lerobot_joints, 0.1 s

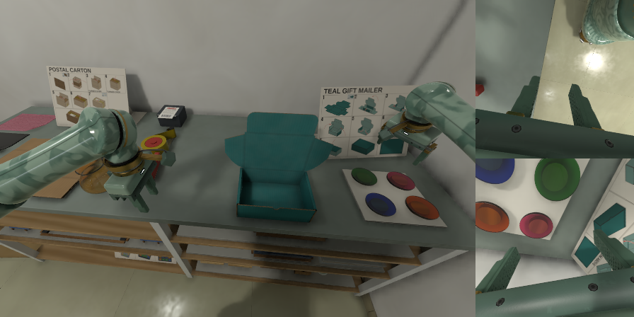R joints 80 42 -61 54 83 -106 -82, 637 -477 1007, 21 -31 -93, 84 54 1, 106. L joints 58 55 -49 126 132 -140 25, 384 262 999, -1 0 -100, -100 0 1, 43. Torso joints 349. Base. Head 5 43. Camera 144 12 1390, 72 6 -69, 9 -100 0
{"right_j1.pos": 80.3, "right_j2.pos": 41.5, "right_j3.pos": -60.9, "right_j4.pos": 53.9, "right_j5.pos": 83.2, "right_j6.pos": -105.5, "right_j7.pos": -82.0, "right_grip.pos": 96, "left_j1.pos": 58.4, "left_j2.pos": 55.0, "left_j3.pos": -48.8, "left_j4.pos": 125.6, "left_j5.pos": 131.9, "left_j6.pos": -140.0, "left_j7.pos": 24.8, "left_grip.pos": 39, "t1.pos": 348.9, "forward.pos": 0.0, "left.pos": 0.0, "turn_left.pos": 0.0, "pan.pos": 5.1, "tilt.pos": 43.4}

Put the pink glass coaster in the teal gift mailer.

{"right_j1.pos": 80.3, "right_j2.pos": 41.5, "right_j3.pos": -61.0, "right_j4.pos": 54.1, "right_j5.pos": 83.3, "right_j6.pos": -105.7, "right_j7.pos": -81.7, "right_grip.pos": 96, "left_j1.pos": 58.2, "left_j2.pos": 55.1, "left_j3.pos": -48.7, "left_j4.pos": 125.6, "left_j5.pos": 131.8, "left_j6.pos": -140.0, "left_j7.pos": 24.6, "left_grip.pos": 39, "t1.pos": 348.9, "forward.pos": -0.9, "left.pos": -36.1, "turn_left.pos": 0.1, "pan.pos": 5.1, "tilt.pos": 43.4}
